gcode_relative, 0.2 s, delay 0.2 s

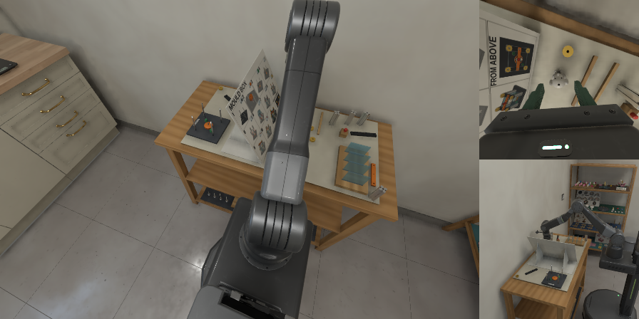R 707 33 87, 0 0 -100, 38 -93 0, 60. Base. Camera -100 26 728, 53 20 -82, 35 -94 0

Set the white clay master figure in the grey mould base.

G91 G1 X-0.2 Y-0.2 Z-9.8
